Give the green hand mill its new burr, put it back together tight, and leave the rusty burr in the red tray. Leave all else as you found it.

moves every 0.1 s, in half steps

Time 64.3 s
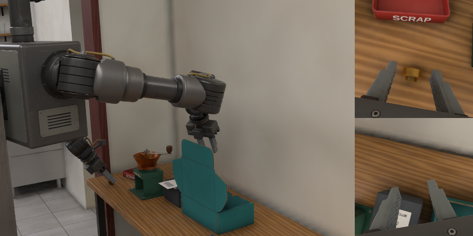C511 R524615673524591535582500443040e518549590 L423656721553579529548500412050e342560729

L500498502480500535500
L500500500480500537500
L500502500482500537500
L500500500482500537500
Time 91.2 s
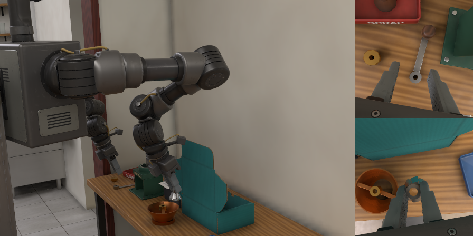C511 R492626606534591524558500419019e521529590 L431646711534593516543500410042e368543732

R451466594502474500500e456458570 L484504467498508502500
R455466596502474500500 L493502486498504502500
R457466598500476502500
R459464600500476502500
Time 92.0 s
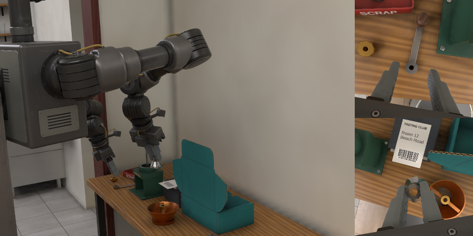C511 R475612648523591534584500446019e509516607 L430646709533593514540500408042e367544732

R475470605502476500500e481484519 L500500500
R475470605502476500500e481500521
R477470605502476500500
R477470603500476500500
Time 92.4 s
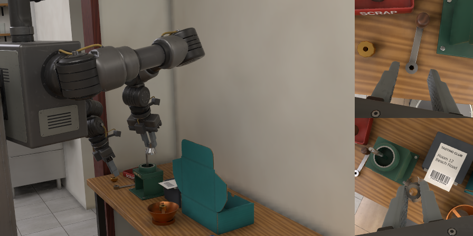C511 R470606670516591538592500461019e504515612 L430646709533593514540500408042e367544732

R477470601500474500500
R477472599502476500500
R479478595502478500500
R482500573502482500500
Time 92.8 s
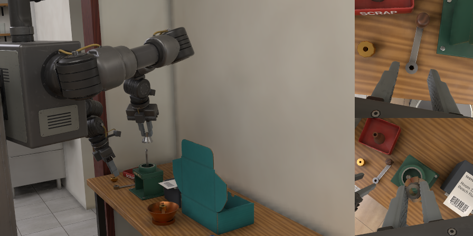C511 R466601688510591539597500476019e497515619 L430646709533593514540500408042e367544732

R490522550502488500500
R495532522502494500500
R500530506
R500518498
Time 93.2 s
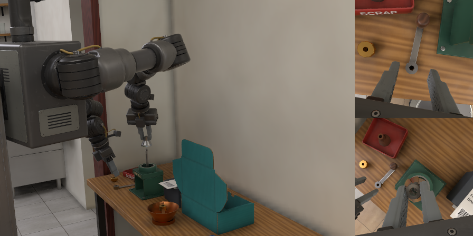C511 R464607695507591541598500482019e493519622 L430646709533593514540500408042e367544732

hold
hold
R498508498
R498516498
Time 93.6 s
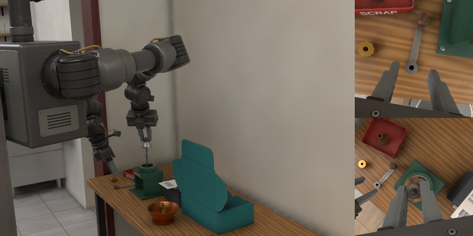C511 R464609695507591541598500481019e493521622 L429646709533593514540500408042e367544732

R498524498
R500526500
R500528500
R500532500
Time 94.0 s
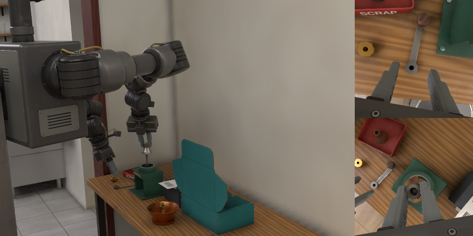C511 R464615695507591541598500481019e493525623 L430646709533593514540500408042e367544732

R500546498
R500560498e492534506
R500564498e490542505
R500556500e492538504
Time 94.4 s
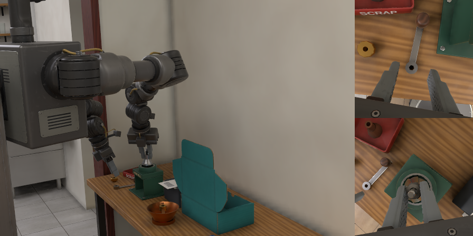C511 R464627695507591541598500481019e491532623 L430646709533593514540500408042e367544732

R500538500e494528502
R500524500
hold
R500504498
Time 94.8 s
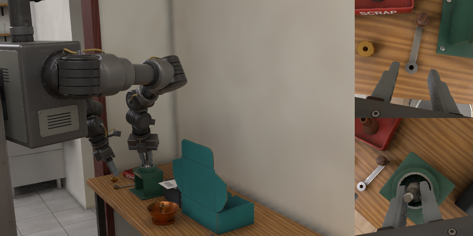C511 R464631695507591541598500481019e490537624 L429646709533593514540500408042e367544732

hold
hold
R500500500
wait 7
R500500500500500500515
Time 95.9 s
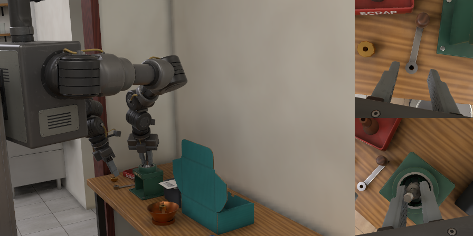C511 R464631695507591541598500481019e491537624 L430646709533593514540500408042e367544732

hold
hold
hold
R500496500
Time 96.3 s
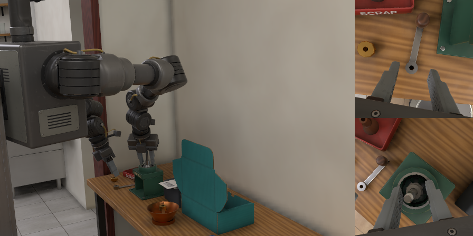C511 R464631695507591541598500481034e490537624 L430646709533593514540500408042e367544732

R500486500
R500472498
R500448498
R500426500500500500506
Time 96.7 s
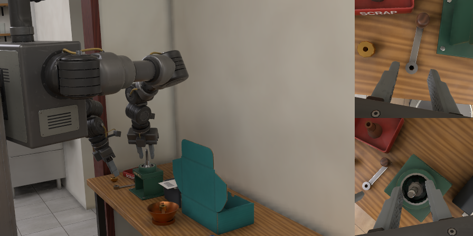C511 R464623695507591541598500481034e492533623 L430646709533593514540500408042e367544732

R500416498
R502422490
R507450472500504500500
R512480451500506500500
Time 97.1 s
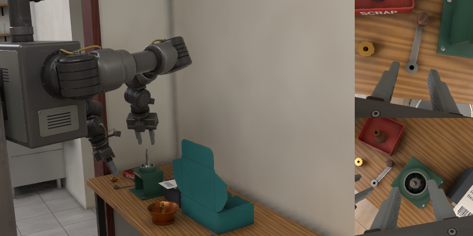C511 R465610691508591541598500480040e495522621 L429646709533593514540500408042e367544732

R518512429500510500500
R522530411502512500500e544510464
R523540403502514500500
R523540401502514498500
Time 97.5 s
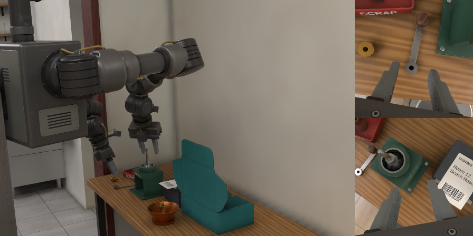C511 R470616673512590542596500471040e504523613 L430646709533593514540500408042e367543732

R523540399500514498500
R523540399500514500500
R525540401502512500500
R525540399502512498500e532530458
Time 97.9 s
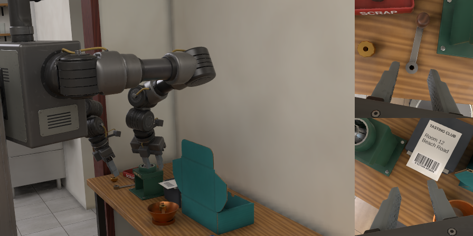C511 R475625652517589541592500462040e512530604 L429646709533593514540500408042e367544732

R525540399502514498500e526532459
R523538403502514500500e526532455
R521538407500514500500e526538453
R518532419500512500500e520536455
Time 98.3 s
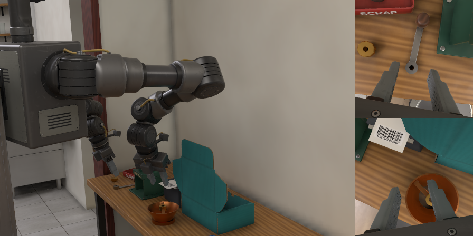C511 R479632632521589541588500453040e518537594 L430646709533593514540500408042e367544732

R513524443500508498500
R508514464
R505506484500502500500
hold
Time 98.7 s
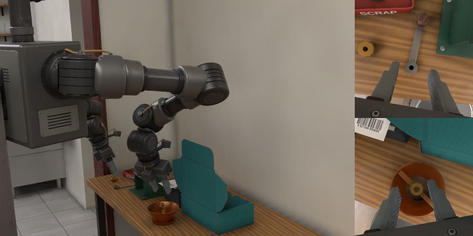C511 R481635625523589540587500450040e521541588 L430646709533593514540500408042e367544732

hold
hold
R500508500
R500518500
R500534500
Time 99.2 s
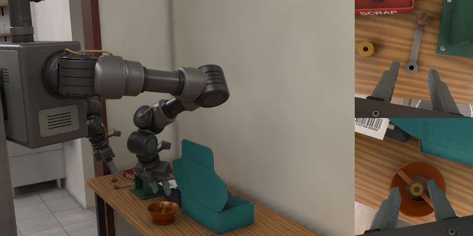C511 R481637625523589540587500450040e521543587 L429646709533593514540500408042e367544732

R500548500
R500550500
R500544498
R498532500e502542466
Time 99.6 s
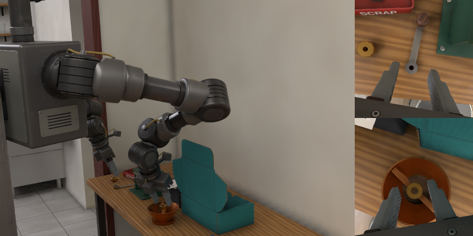C511 R481647625523589540587500450040e521553581 L430646709533593514540500408042e367544732

R500520500e502532468
Re501516480
hold
R498500500
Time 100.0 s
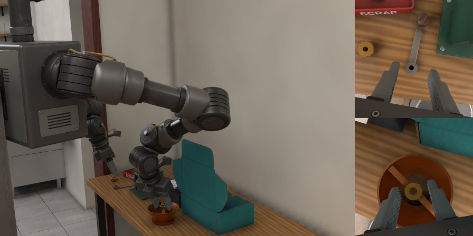C511 R481649625523589540587500450040e521557577 L430646709533593514540500408042e367544732

R498500500500500500460
hold
hold
hold
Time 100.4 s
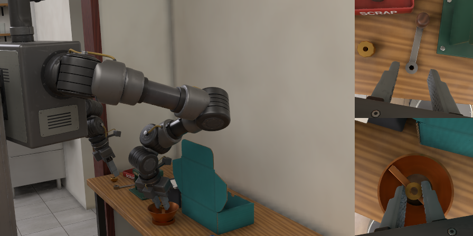C511 R481650625523589540587500450024e521558577 L430646709533593514540500408042e367544732

hold
hold
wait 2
R500488500
R498472502
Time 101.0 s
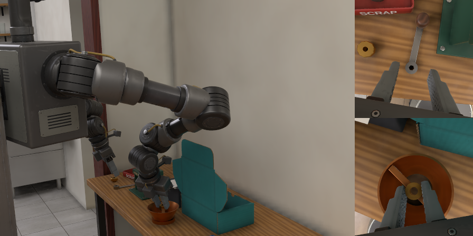C511 R481649625523589540587500450023e521557577 L430646709533593514540500408042e367544732

R494448510500498500500
R485428519500496500500
R474416539500492498500
R463418556500490498500
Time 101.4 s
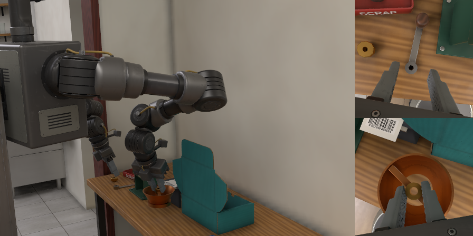C511 R477633630521589541589500454023e519546589 L430646709533593514540500408042e367544732

R461424568500490498500e457418596
R462428574500488500500e460420572
R466432578500488500500e469432553
R472436581500488500500e474446535
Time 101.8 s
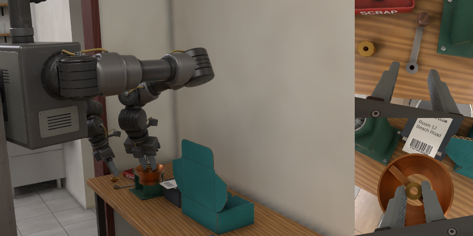C511 R469619646518589543592500461023e511530605 L429646709533593514540500408042e367544732

R478438587500488500500e479454527
R481446591502486500500e481462523
R487448595502486500500
R491452596502488500500
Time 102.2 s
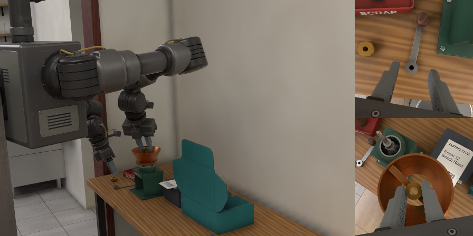C511 R466608666514589544595500470023e507522610 L429646709533593514540500408042e367544732

R493454598502488500500
R493456596500488500500
R493456594500490500500
R494462588502490500500
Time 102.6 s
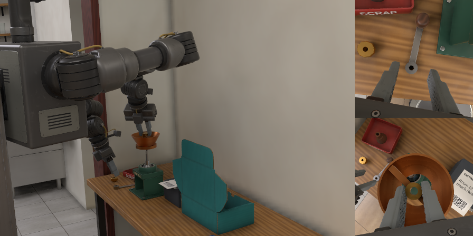C511 R465599686510589545598500478023e501517615 L430646709533593514540500408042e367544732

R495486570502492500500
R498512550502494500500
R501540524
R500556506
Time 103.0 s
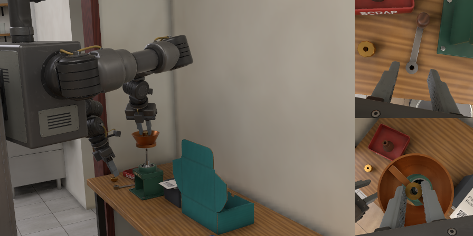C511 R464601695508589545598500482023e496520620 L429646709533593514540500408042e367544732

R500552498
R500536498e498520504
R500518498
hold
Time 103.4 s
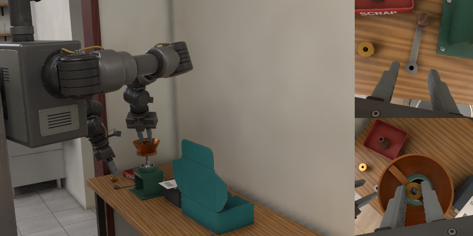C511 R464609695509589546598500482023e496525620 L430646709533593514540500408042e367543732

hold
hold
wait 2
R498506500 L500508500
R498514500 L500518500
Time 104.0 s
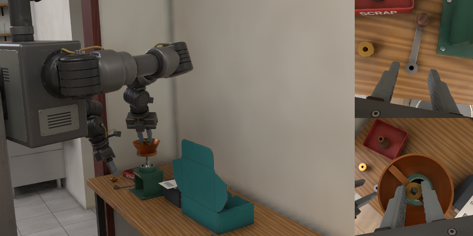C511 R464610695509589546598500482023e496526620 L430646709533593514540500408042e367544732

R498522498 L500534500
R500526498 L500548500
R500528500 L498550498
R500528500 L498546498
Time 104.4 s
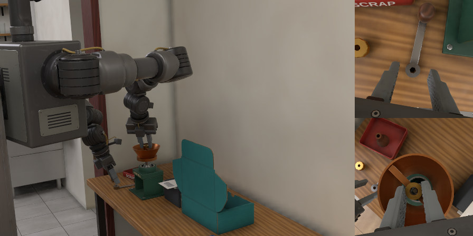C511 R464616695509589546598500481023e495530621 L429656709533593514540500408042e367550730

R500530498 L500532500
R500534498 L500520500502500498460
R500530498 L500508498502500500460
R500520500 L500502500500500500460
